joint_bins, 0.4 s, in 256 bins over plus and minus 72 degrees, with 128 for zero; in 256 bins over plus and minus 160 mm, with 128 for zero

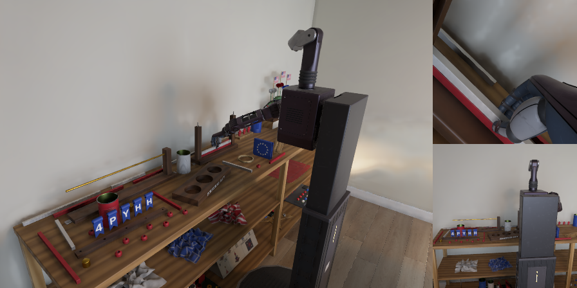R joints 65 34 -94 63 40 -28 54, 644 -184 55, 13 3 -99, 98 11 13, 7, tips 12 30 104, 17 50 105, 4 49 105, -11 49 102, -23 46 92. Torso joints 780. Base. Camera -363 1041 701, 59 -72 -37, -77 -64 3

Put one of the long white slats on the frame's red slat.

128 128 128 128 128 128 128 23 127 116 132 128 135 130 128 132 129 128 130 129 128 129 128 128 128 128 128
